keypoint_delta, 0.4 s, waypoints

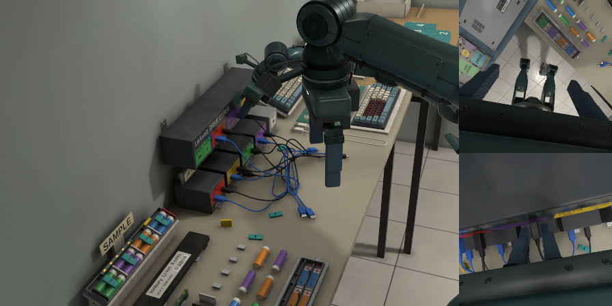R -15 740 1422, -46 86 21, 41 0 91, 20. L 108 450 711, 0 100 0, -6 0 100, 110. Base. Camera 915, -4 52 85, 100 7 0

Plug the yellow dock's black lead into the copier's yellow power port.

R505480494500500500500500500 L500500500 B500500500
